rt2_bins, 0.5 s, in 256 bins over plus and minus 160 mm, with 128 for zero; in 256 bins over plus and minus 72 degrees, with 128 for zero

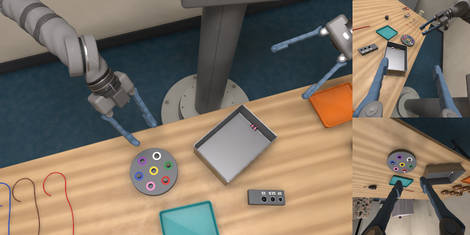R 472 -297 165, 41 40 -82, -70 71 0, 50. L 381 89 243, 25 -81 -53, -86 -44 26, 124. Camera 783 -224 937, -40 2 -92, 9 100 -2

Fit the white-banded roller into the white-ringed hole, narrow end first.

1 128 128 128 128 128 128 153 128 128 128 128 128 128 0
